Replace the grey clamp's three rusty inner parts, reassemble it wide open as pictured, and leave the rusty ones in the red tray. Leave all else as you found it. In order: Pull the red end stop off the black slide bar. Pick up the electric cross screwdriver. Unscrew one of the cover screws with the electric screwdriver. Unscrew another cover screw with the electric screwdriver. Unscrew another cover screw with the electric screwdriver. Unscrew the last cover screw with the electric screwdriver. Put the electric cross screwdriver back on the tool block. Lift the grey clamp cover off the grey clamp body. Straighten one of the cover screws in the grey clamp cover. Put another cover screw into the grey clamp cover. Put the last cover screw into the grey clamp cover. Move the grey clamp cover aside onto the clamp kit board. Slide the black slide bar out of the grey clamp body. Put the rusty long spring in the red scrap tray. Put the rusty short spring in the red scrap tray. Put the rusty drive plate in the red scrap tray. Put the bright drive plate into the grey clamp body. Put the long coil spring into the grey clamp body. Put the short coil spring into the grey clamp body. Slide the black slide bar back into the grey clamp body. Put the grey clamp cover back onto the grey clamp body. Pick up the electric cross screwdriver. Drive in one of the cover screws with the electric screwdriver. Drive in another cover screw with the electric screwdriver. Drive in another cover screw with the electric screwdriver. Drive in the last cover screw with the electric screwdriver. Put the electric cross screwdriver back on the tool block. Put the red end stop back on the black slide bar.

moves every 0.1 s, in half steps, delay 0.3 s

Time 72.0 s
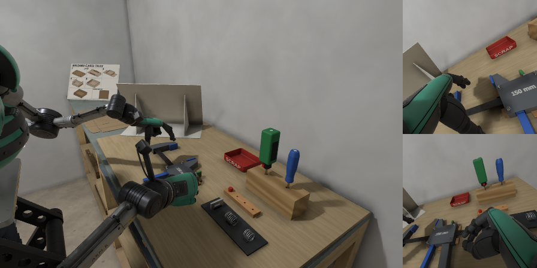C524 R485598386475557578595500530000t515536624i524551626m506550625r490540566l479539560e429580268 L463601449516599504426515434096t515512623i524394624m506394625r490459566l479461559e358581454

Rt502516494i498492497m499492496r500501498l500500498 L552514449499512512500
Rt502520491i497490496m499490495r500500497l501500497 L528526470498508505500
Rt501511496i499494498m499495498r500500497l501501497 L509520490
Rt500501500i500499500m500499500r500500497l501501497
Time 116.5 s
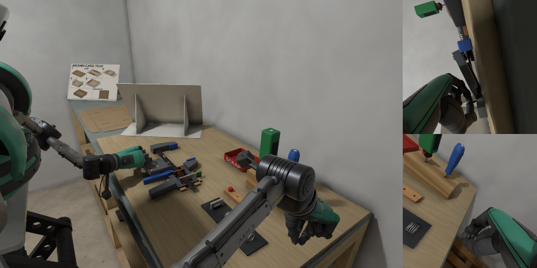C524 R551597338500600500584500554000t515541624i523550625m506550625r490541561l479540554e467565272 L443618453507538592402519500000t518461606i520449608m506455564r490457557l478459552e347595458

L500502500
L500504500
hold
L500504500t500498499
L501504497
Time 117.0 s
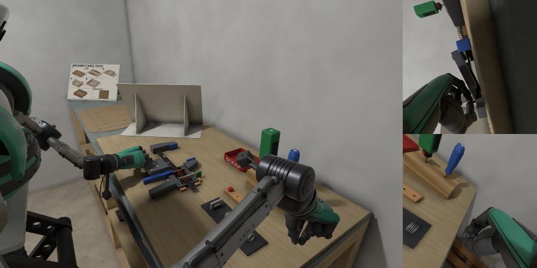C524 R551597338500600500584500554000t515541624i523550625m506550625r490541561l479540554e467565272 L443619453507538592402519500000t518461606i520449608m506455564r490457557l478459552e347595458

L501506497
hold
hold
Lt500499500i500504498m500500501r500500501
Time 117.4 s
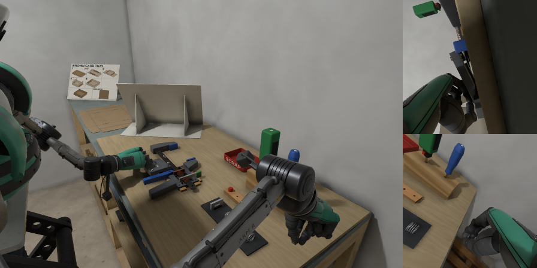C524 R551597338500600500584500554000t515541624i523550625m506550625r490541561l479540554e467565272 L443620453507538592402518500000t518462606i520449608m506455564r490457557l478459552e347595458

Li500503498m500500502r500501502l500500501
hold
Lm500501502r500501502l501501502
Lt500499500i500502499m500500501r500500501l500500501
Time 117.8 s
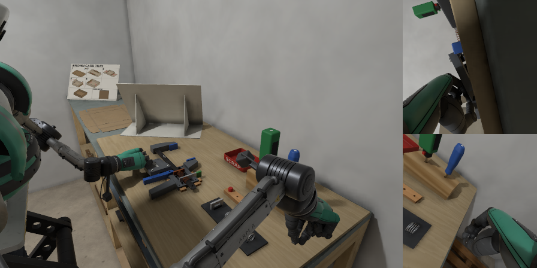C524 R551597338500600500584500554000t515541624i523550625m506550625r490541561l479540554e467565272 L443620453507538592402518500000t518462606i520449608m506455564r490457557l478459552e347595458

Lt500499500i500501500m500500499r500500499l500500499
L500500500t500501500i500499500
Lt500502500i500498500
Lt500503500i500497500
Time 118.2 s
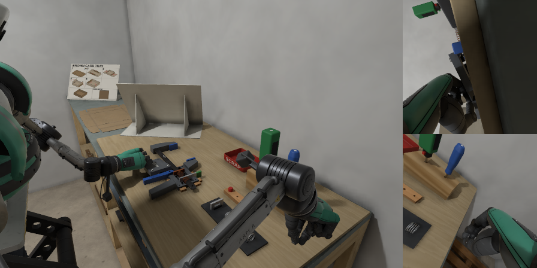C524 R551597338500600500584500554000t515541624i523550625m506550625r490541561l479540554e467565272 L443620453507538592402518500000t518462606i520449608m506456567r490459560l478460554e347595458

Lt500504500i500497500
Lt500508500i499490500m500500503r500500502l500500502
Lt500510499i499490499m500501505r500502503l501502503
Lt500508500i499492499m500500506r500502504l501502503
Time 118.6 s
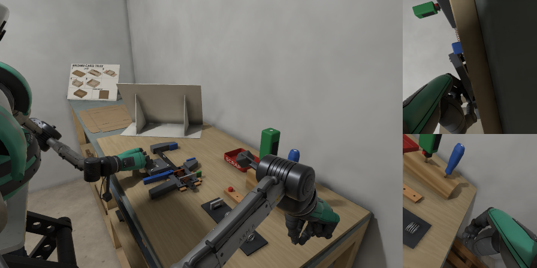C524 R551597338500600500584500554000t515541624i523550625m506550625r490541561l479540554e467565272 L443620453507538592402518500000t518464606i519447608m506456565r490459558l478459553e347595458

Lt500502501i499497500m500500505r500502503l501501503
Lt500497500i499499500r500500502
Lt500496500m500500502r500500502l500500502
Ll500500502
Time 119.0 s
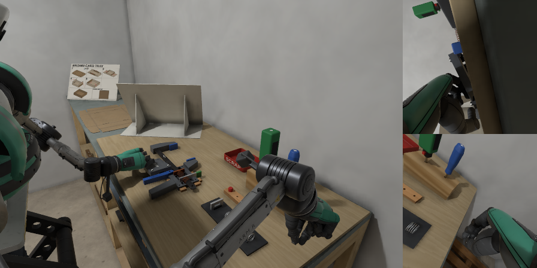C524 R551597338500600500584500554000t515541624i523550625m506550625r490541561l479540554e467565272 L443620453507538592402518500012t518473606i519437608m506456570r490460561l479461556e347595458

Lm500500501r500500502
hold
Lr500499501
L498494501r500499501
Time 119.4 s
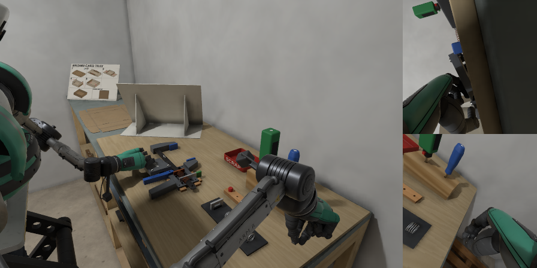C524 R551597338500600500584500554000t515541624i523550625m506550625r490541561l479540554e467565272 L443620453507538592402518500009t518470606i518436608m506456574r490461564l478461558e347595458

L497482503
L498472505
L501468506
L503472507495502502500
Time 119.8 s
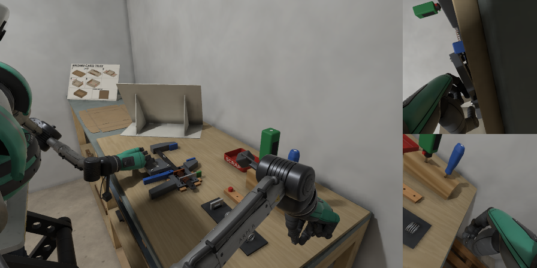C524 R551597338500600500584500554000t515541624i523550625m506550625r490541561l479540554e467565272 L443619453507538592402518500009t517470606i518436608m506456574r490460566l478461559e347595458

L507478506484506507500e500480520
L511484506476512511500
L514488507471514513500
L516490506469514514500
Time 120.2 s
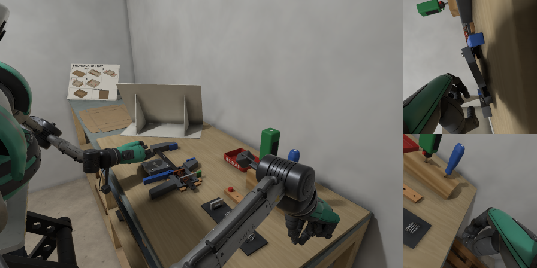C524 R551597338500600500584500554000t515541624i523550625m506550625r490541561l479540554e467565272 L443614454508541591401517501009t517470606i518436608m506456574r490460566l478461559e346594459

L518488507469514514500
L518488507471514513500
L518490507468514512500
L518490507468516512500
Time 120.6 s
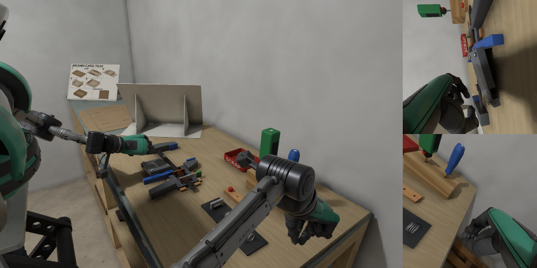C524 R551597338500600500584500554000t515541624i523550625m506550625r490541561l479540554e467565272 L447612455511560579401508508009t517470606i518436608m506456574r490460566l478461559e346588464

L519490509469516514500
L519492509469514514500
L519492509469514514500
L517494510468514512500
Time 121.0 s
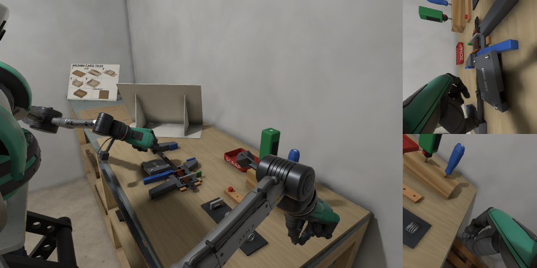C524 R551597338500600500584500554000t515541624i523550625m506550625r490541561l479540554e467565272 L451611456512577563402501517009t517470606i518436608m506456574r490460566l478461559e346583469

L518494512468514512500t501496498i501505498m500500499r500500499
L519496513469514514500t500499500i500501500m500500501r500501500
L522496514469514514500t501495498i501505498m500500499r500500499l500500499
L524498514469514514500t500501501i500500501m500500501r500500501l500500501
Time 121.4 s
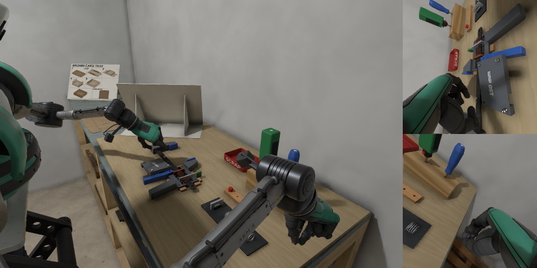C524 R551597338500600500584500554000t515541624i523550625m506550625r490541561l479540554e467565272 L455610457509590543404496527008t518470606i518436608m506456574r490460566l478461559e349579471

L524500515468514512500t500499500i500502500m500499500r500499500l501500500
L522500514470514511500t499502501i499499501m500500501l501500501
L516502512476512511500
L513500510482516508500t500501501
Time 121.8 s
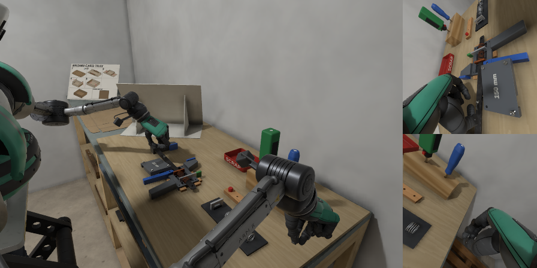C524 R551597338500600500584500554000t515541624i523550625m506550625r490541561l479540554e467565272 L459610459503598522408494538004t518467605i518439607m506457574r490460566l478461559e354577473

L507500506490532507500
L501500502495548504500
L500500500499560503500
L500500500500566504500
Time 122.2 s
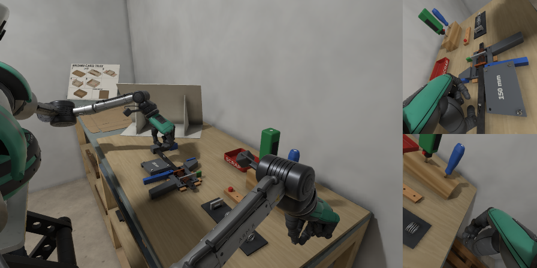C524 R551597338500600500584500554000t515541624i523550625m506550625r490541561l479540554e467565272 L462610461497600506414495550005t518468606i518439608m506457574r490459566l479461560e362577472

L500500500500570504500
L500500500498574505500
L500500500498578505500
L499500498498580505500
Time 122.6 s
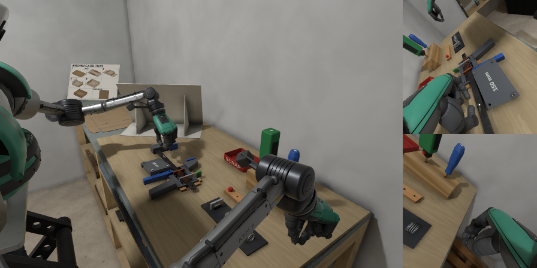C524 R551597338500600500584500554000t515541624i523550625m506550625r490541561l479540554e467565272 L462610461497600506444494583005t518468607i518439608m506457574r490459566l479461560e371576471

L499500498500582504500
L501500497500584504500e570452480
L501500497500584504500e567438483
L501498502500580504500e560434482
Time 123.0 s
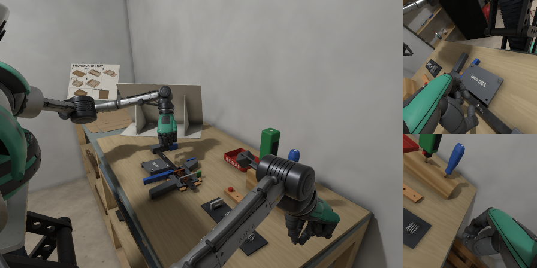C524 R551597338500600500584500554000t515541624i523550625m506550625r490541561l479540554e467565272 L462610461497600505497495600005t518468607i518439608m506457574r490459566l479461560e385571468

L501500502498578505500e554440474
L500500500498574505500e547446473
L500498500500570504500e540450476
L498498501500566504500e530456478
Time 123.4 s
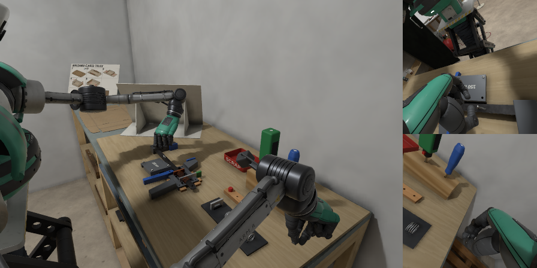C524 R551597338500600500584500554000t515541624i523550625m506550625r490541561l479540554e467565272 L463610461498600505554497584005t518468607i518439608m506457574r490459566l479461560e399560464

L500500500499560503500e522466481
L499506498499548503500
L499522498499526503500
L500536500
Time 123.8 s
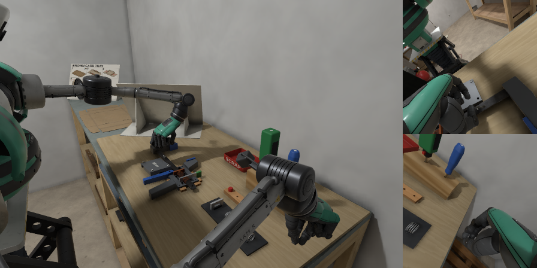C524 R551597338500600500584500554000t515541624i523550625m506550625r490541561l479540554e467566272 L462610461497600506588500548005t518468607i518439608m506457574r490459566l479461560e407550459

L500540500
L500532500
hold
L500504500
